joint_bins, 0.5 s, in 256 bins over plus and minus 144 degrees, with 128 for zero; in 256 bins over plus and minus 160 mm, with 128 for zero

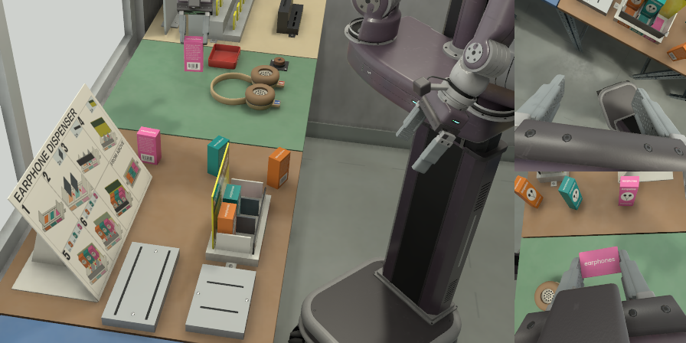R joints 68 61 7 63 -146 -75 42, 343 -565 1056, 38 51 -77, 81 -59 0, 51. L joints 19 -8 15 144 60 22 77, 328 204 1164, 38 -21 -90, -48 -88 0, 94. Torso joints 850. Base. Camera 1243 855 1958, -49 -60 -63, -80 60 5

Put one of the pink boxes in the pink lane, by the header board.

127 108 141 154 144 149 122 132 128 128 128 128 128 128 128 255 128 128 128 128
